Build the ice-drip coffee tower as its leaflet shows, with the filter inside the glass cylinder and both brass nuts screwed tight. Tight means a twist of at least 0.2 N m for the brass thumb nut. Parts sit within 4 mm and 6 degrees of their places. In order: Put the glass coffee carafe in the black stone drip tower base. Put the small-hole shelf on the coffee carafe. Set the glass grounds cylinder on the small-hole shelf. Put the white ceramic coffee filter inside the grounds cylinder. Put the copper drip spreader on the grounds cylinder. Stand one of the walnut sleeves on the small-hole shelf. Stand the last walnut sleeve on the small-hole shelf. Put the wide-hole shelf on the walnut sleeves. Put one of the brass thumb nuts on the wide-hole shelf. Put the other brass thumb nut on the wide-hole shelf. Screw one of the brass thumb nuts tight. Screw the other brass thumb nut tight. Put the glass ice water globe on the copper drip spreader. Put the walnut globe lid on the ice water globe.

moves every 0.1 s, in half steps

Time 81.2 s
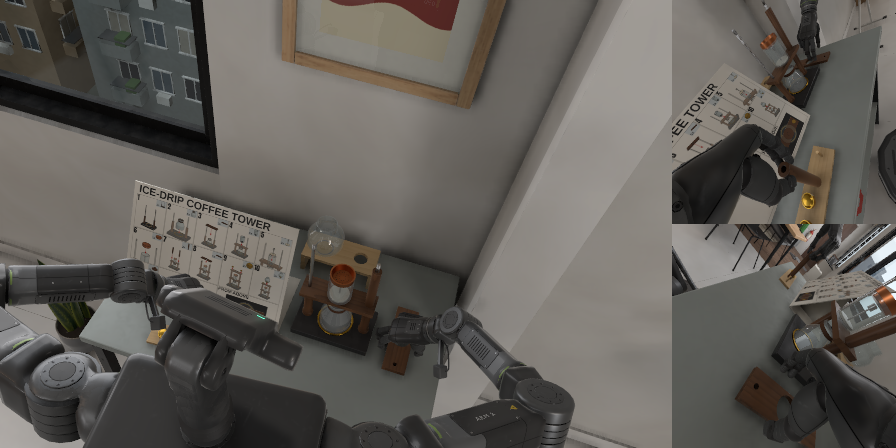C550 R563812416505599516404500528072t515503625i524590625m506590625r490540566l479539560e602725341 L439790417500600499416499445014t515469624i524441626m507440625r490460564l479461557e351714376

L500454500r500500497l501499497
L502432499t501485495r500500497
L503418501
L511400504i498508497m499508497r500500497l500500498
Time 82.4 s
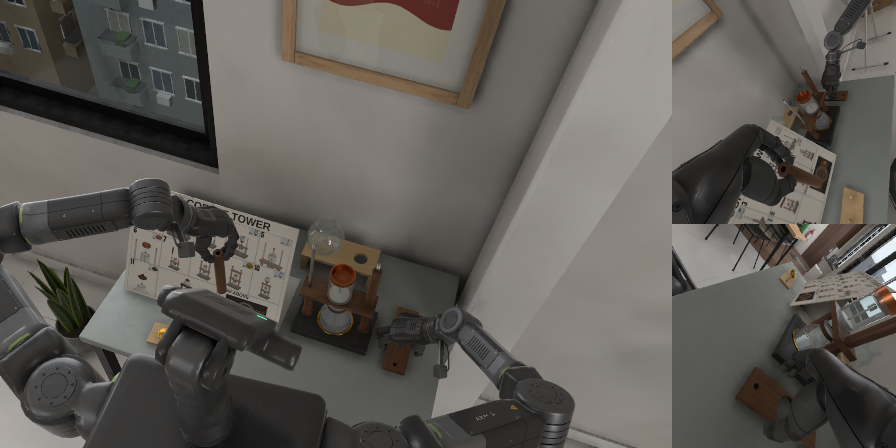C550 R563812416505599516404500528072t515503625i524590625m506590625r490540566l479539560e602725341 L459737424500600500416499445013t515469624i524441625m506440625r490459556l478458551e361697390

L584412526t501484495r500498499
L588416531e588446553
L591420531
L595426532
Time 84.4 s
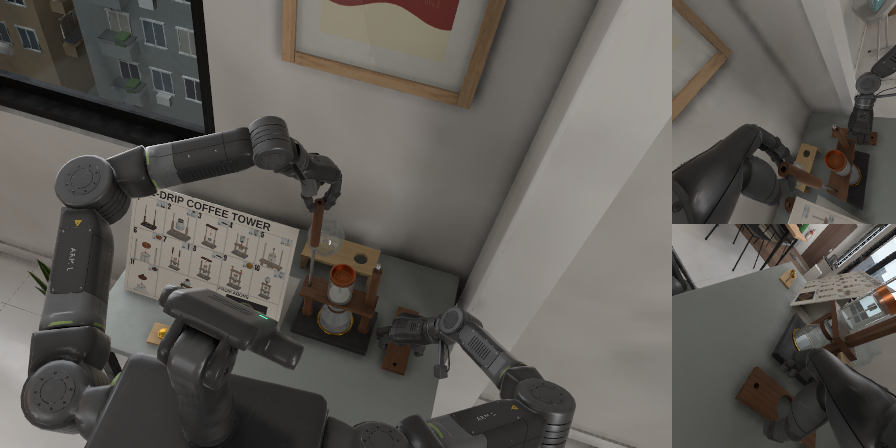C550 R563813416505599516404500528072t515503625i524590625m506590625r490540566l479539560e602725341 L507715442500600500416500445013t515469624i524441626m506440625r490457555l478458550e411682410

L497510499
L497510499
L496512497
L496508497
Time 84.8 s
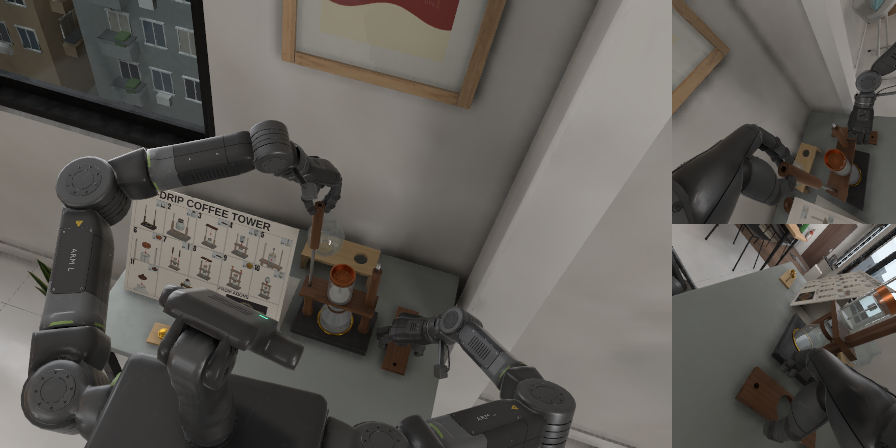C550 R563813416505599516404500528072t515503625i524590625m506590625r490540566l479539560e602725341 L507718442500600500416500445013t515469624i524441626m506440625r490457555l478458550e411683410

hold
L497498499
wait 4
L495496498
hold
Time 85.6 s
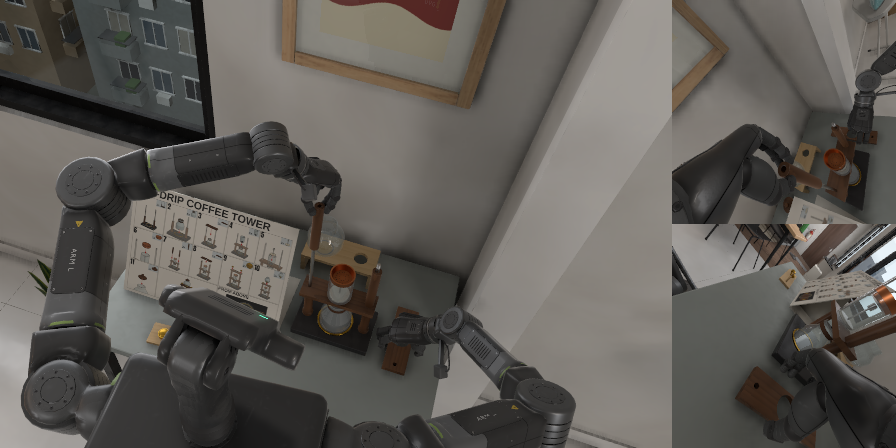C550 R563813416504599516404500528072t515503625i524590625m506590625r490540566l479539560e602725341 L507718442500600500416500445013t515469624i524441626m506440625r490457555l478458550e411683411

hold
hold
R497510499 L496514495501500497500
R497520499t500502500i500497500m500497500 L493532495t502477492i498511496m499512494
R497528499t500504500i499497500m500498500 L493552495503500496500t502476491i498512495m499513493
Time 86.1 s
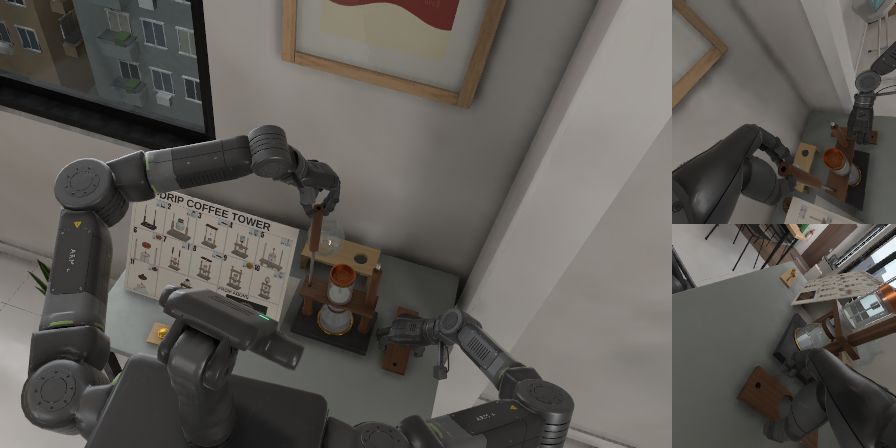C550 R563814416504599516404500528072t515503625i524590625m506590625r490540566l479539560e602726341 L507720442501600500416500445013t515469624i524441626m506440625r490457555l478458550e409685411

R497528499502500499500t501512500i499493500m500494500r500500498l500500498 L494564496
R497526499t500501500i500498500m500499500r500501500l500499500 L495578498m500511495e492534506
R498522501t500508500i500494500m500494500r500500498l500500499 L496586500e494532505
R498512501t499500500i500498500m500498500r500500501l500500501 L497580499e494536505
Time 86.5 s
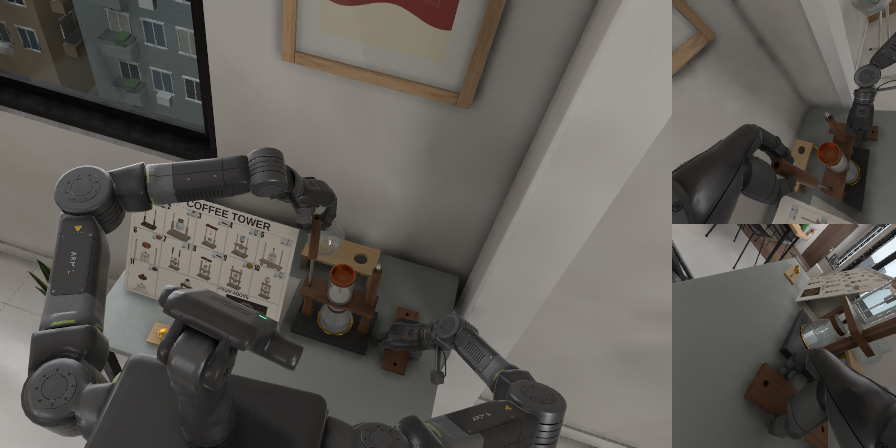C550 R563820417505598517404500528060t515510625i524584625m506586625r490540565l479539559e600729342 L506734442502600501416502445012t515469624i524441625m506441624r490457555l478458550e408691412

Rt500503500i500495500m500495500 L496580497e498540505
Rt500498500i500499500m500495500 L496578497e500540504
L496576497
Rt500505500i500497500m500498500 L498562496
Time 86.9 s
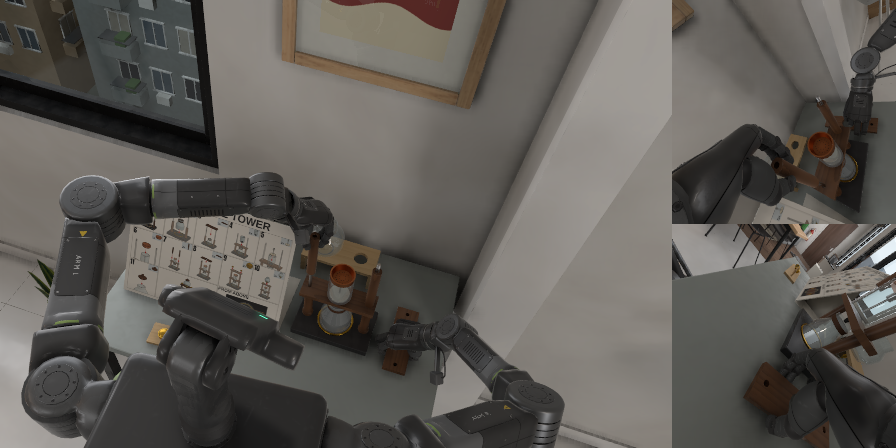C550 R563820417505598517404500528057t515510625i524582625m506581625r490540566l479539560e600730343 L506749442502600501416502445012t515469624i524441625m506441624r490457555l478458550e407698413

Rt501517498i500493500m500496499r500500498l500500498 L498548496
Rt502527496i499488499m500491498r500500497l501500497 L498530496
Rt502526495i499487499m500489497 L498520496t502481494i498509497m500508497
Rt501526495i499484498m500485497r500500497l501501497 L498510496t501494498i499503499m500503499
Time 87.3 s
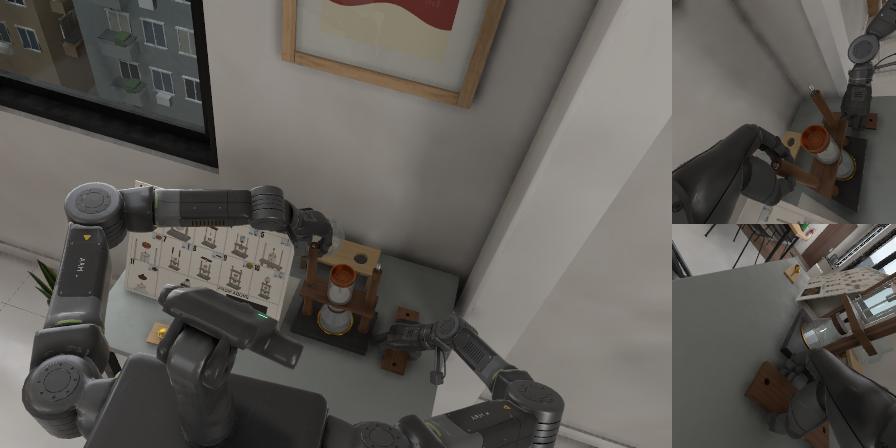C550 R563820417504598517404499528053t515514624i524582625m506582625r490540563l479539557e600730343 L506756442502600501416502445012t514469624i524441625m506441625r490457555l478458550e407702413

Rr500500497 Lt500501500i500499500m500499500
Rl500500498 Lt500501500i500499500
Rm500486497r500500497l500500498 Lt500502500i500498500m500498500
Lt500502500i500498500m500498500
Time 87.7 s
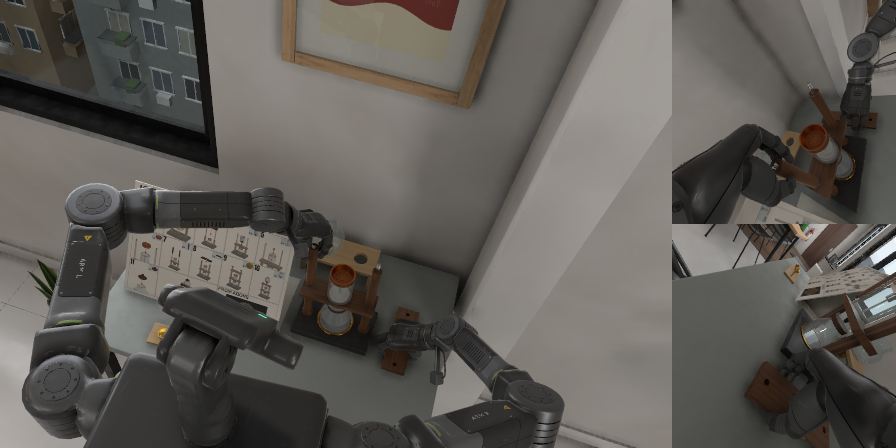C550 R563820417504598517404499528052t515514625i524581625m506581625r490540561l479540555e600730342 L506757442502600501416502445016t514471624i524439626m506439625r490457555l478458550e407702413

Rr500501497l500501498 Lt501504500i500496500m500497500
Lm500497499
Lt500501500i500497500r500501501l500500501
Rr500501498l500501498 Lt500499500i500498500m500498500r500502504l500501503
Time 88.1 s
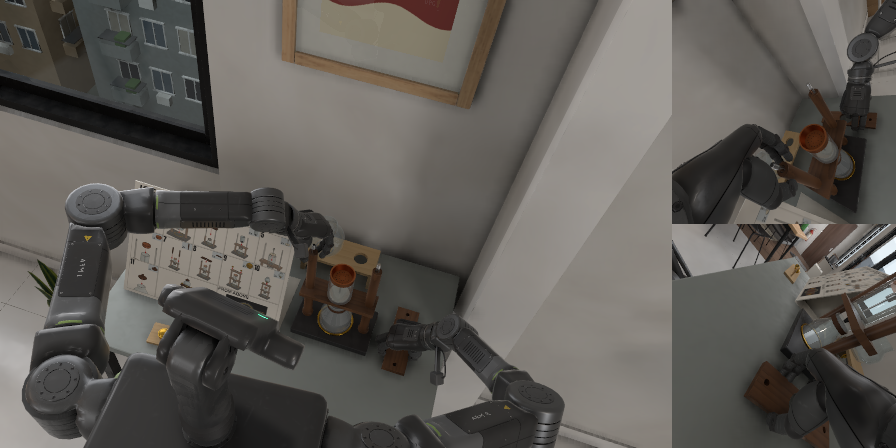C550 R563820417504598517404499528052t515514625i524581625m506581625r490541558l479541553e600730342 L506757442502600501416502445024t515474624i524435626m506435624r490457556l478458551e407702413

R499496498 Lr500503505l501503504
R499478498499502498500 Lr500501506l500501504
R496454497499506498500r499502499 Ll500501502
R493420499500520500500 Lr500500502l500500502
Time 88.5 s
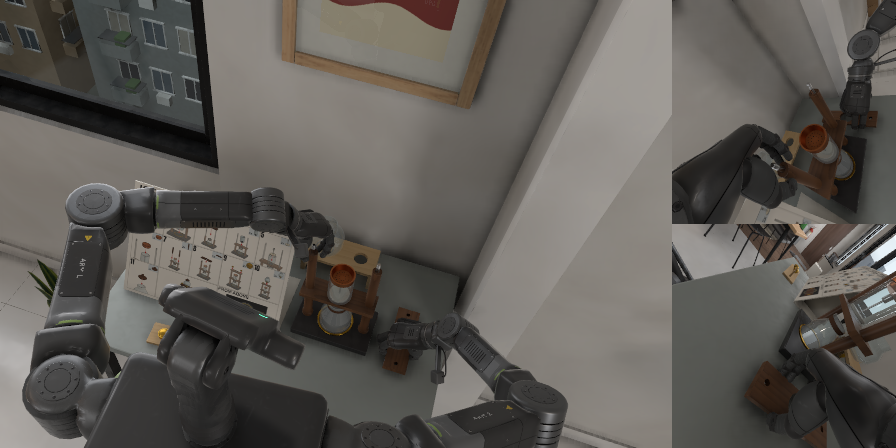C550 R563817416505599516404500529052t515513625i524581625m506581625r490542556l478542551e601728342 L506757442502600501416502445024t515473624i524434626m506434625r490459562l478460555e407702413

R489398496500532500500e530430470 L496494497r500500502
R482388491502540499500e529422464 L496476497r500500502l501500502
R472388484500542500500e523426464 L495454498r500500502
R462390481501544502500e517436463 L490426498500498500500r500500502l500500502
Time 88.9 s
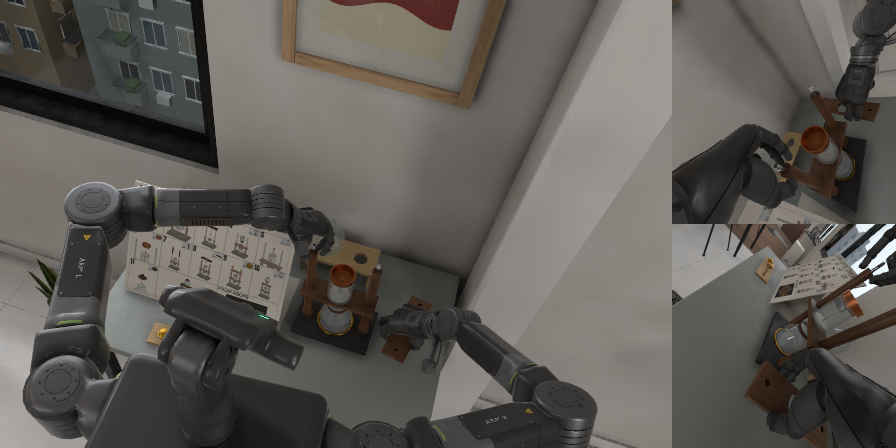C550 R561798415509598515413500550052t515513625i524581625m506581625r490543556l478542551e606714335 L506753442502600501416502445024t515473624i524434626m506434625r490459564l479461557e407701413

R455394480501544502500 L478414495500494500500t500503500i500497500m500497501l500500502
R445398478500544500500e505474478 L446422489500490500500t500508500i500492500m500492501e454456487
R441400480500544500500e506476484 L414444479500488500500m500492500e422466482
R436402482500546500500t503527495 L390478475498486501500e403484474
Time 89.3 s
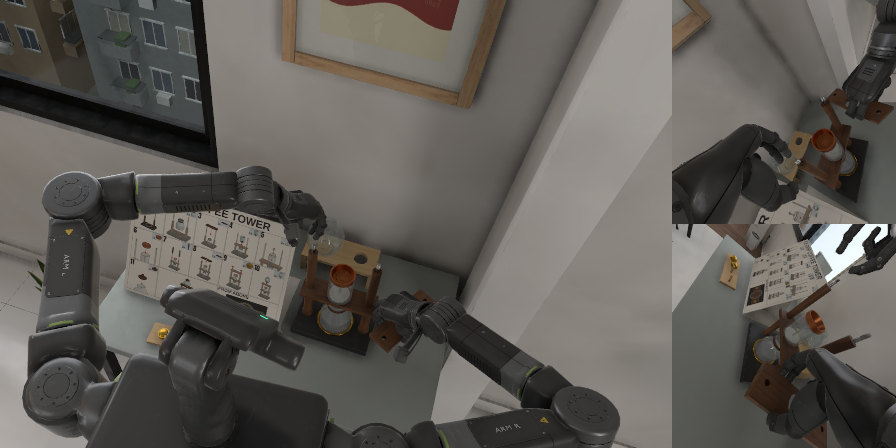C550 R552779411513598512430500572052t515513625i524581625m506581625r490543556l478542551e608707330 L498740440502600501419502441036t514479624i524428626m506428626r490459566l478461559e399693410

R433404486500546500500 L383502474498486501500e398498467
R428408493498544501500 L383520474498486501500
R428408497498544501500 L388530475500486500500
R426410507500544500500 L392540475500486500500
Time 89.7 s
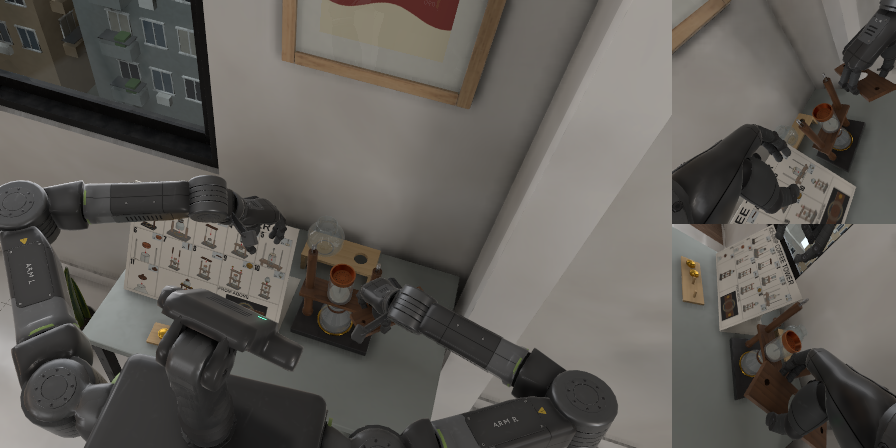C550 R541764408515598509450500587052t516513625i524581625m506581625r490543556l478542551e607703337 L479741435502600501424502435040t514481624i524426626m506426625r490459566l478461559e380694403

R426412516500544500500e455456604 L392546475498486501500
R425416530500544500500e441448616 L393552476498486501500
R429418541500544500500e427444615 L396556477498486501500
R433426555500544500500e419446608 L400562477499488503500
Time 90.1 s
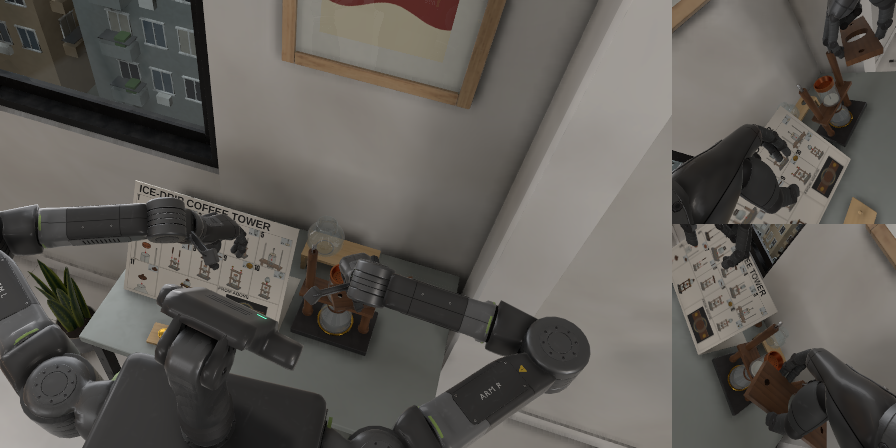C550 R526747413517598504480500598052t516513625i524581625m506581625r490543556l478542551e596694356 L457751430502600501432502427040t514481624i524426626m506426625r490459566l478461559e363699391

R439434567500544500500 L405568477499486503500
R449442583500544500500 L409570477500486500500
R458454592500542500500 L413576478500486500500
R471478596500542500500 L419582479500486500500
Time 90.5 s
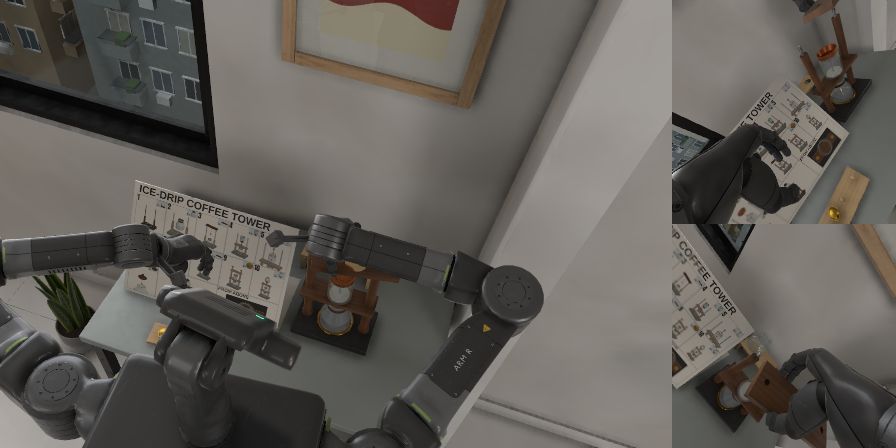C550 R516736427517599498509500600052t516513625i524581625m506581625r490543556l478542551e579687373 L439765425501600501438501421040t514481624i524426626m506426625r490459566l478461559e351706378

R481498589500538500500 L424588481499486503500
R492520562502526499500e449504536 L432592484498486501500
R500530531502516499500t501527494 L439598485500486500500
R503526507 L448602485500486500500
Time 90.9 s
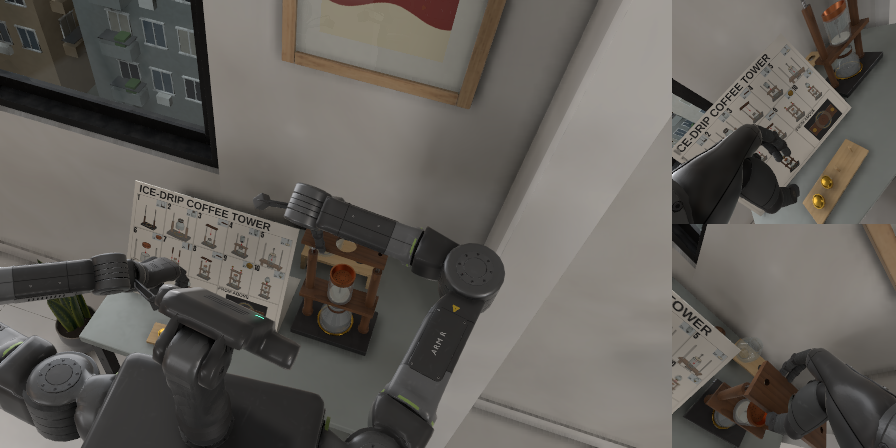C550 R512737440517598495527501596052t516513625i524581625m506581625r490543556l478542551e568687381 L427780423501600500445500417040t514481624i524426626m506426625r490459566l478461559e345710368

L458604487501486502500e500520496
L469604491501488502500
L479600494500488500500
L488582495500492500500
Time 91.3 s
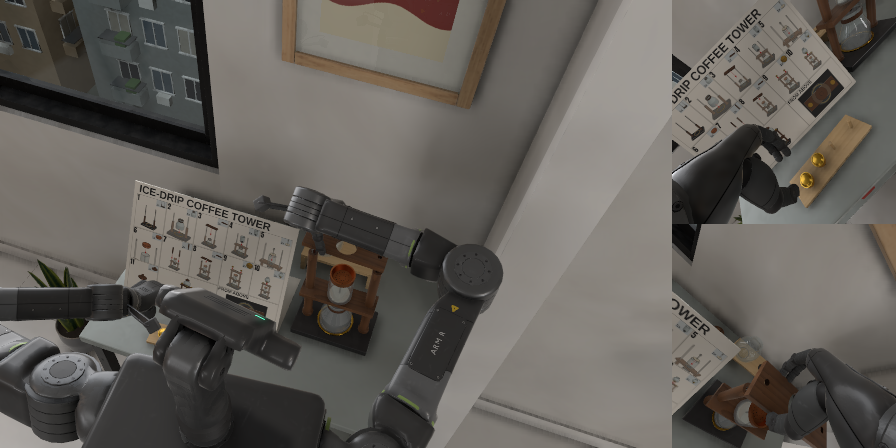C550 R512740440517599495529500596052t516513624i524581625m506581625r490543556l478542551e568688381 L420800421500600500452500412040t514481624i524426626m506426625r490459566l478461559e346715368

L496554495500494500500
L499526498
hold
hold
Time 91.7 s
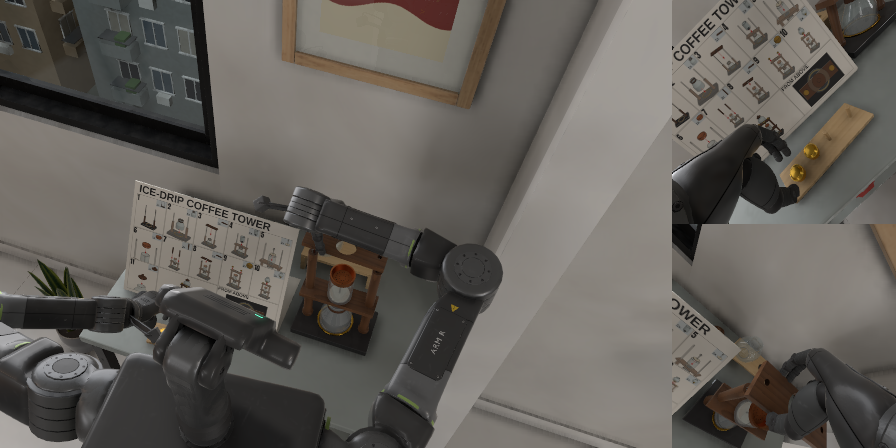C550 R512740440517598495528500596052t516513624i524581625m506581625r490543556l478542551e568688381 L418810420500600500455500411040t514481624i524426626m506426625r490459566l478461559e348719370

hold
L501498497
hold
R501502497501500497500
R501506497
R501510497500498496500
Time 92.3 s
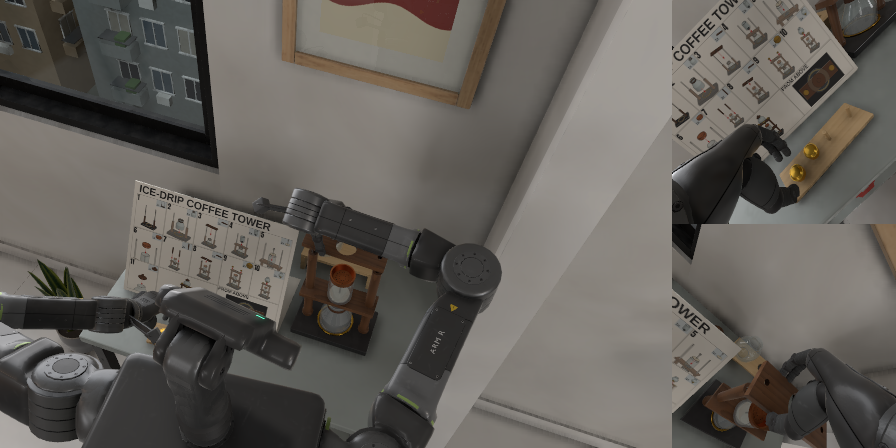C550 R512740440518598495528499596052t516513624i524581625m506581625r490543556l478542551e568688381 L418810420500600500455500411040t514481624i524426626m506426625r490459566l478461559e348719370

R503512496500498496500
R503512496500498496500
R503512496500500496500
hold
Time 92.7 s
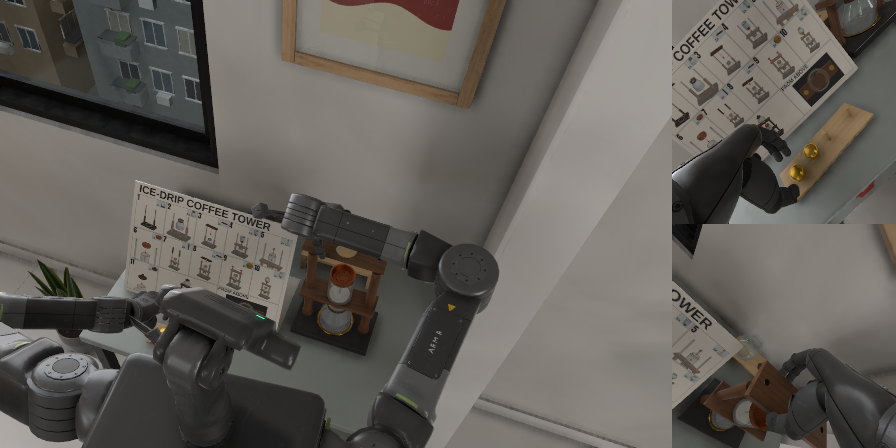C550 R513743440521598495528499596052t516513624i524581625m506581625r490543556l478542551e567689382 L418810420500600500455500411040t514481624i524426626m506426625r490459566l478461559e348719370

R503504496501500497500
R503502496
R503506496
R502510499
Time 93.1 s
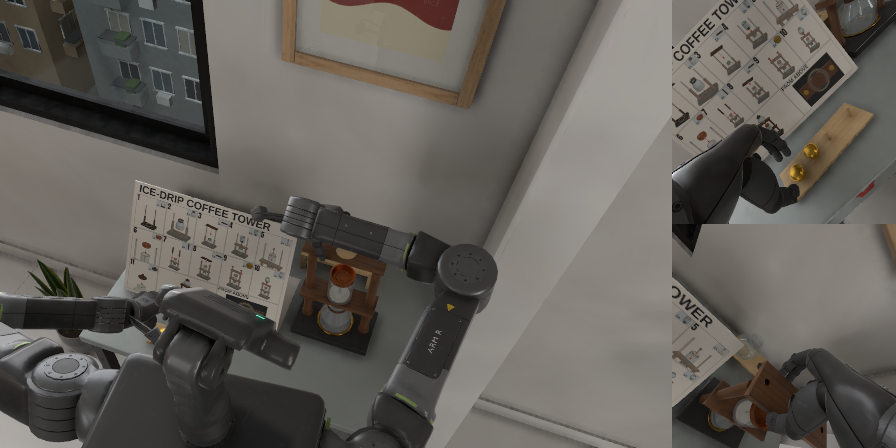C550 R513744440521598496527498596052t516513624i524581625m506581625r490543556l478542551e567689382 L418810420500600500455500411040t514481624i524426626m506426625r490459566l478461559e348719370

R502512499
R502510499
R501510497
R501510497
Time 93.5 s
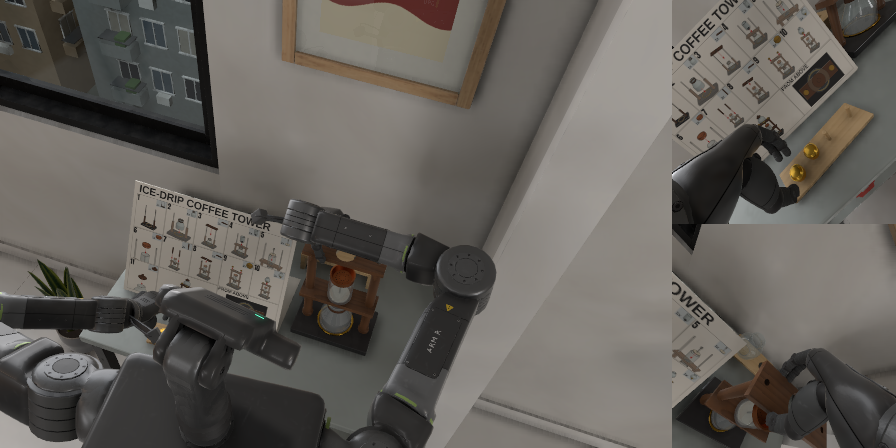C550 R513747440521598496527498596052t516513624i524581625m506581625r490543556l478542551e567691382 L418810420500600500455500411040t514481624i524426626m506426625r490459566l478461559e348719370

R501512497
R501512497
R503512496
R501512497
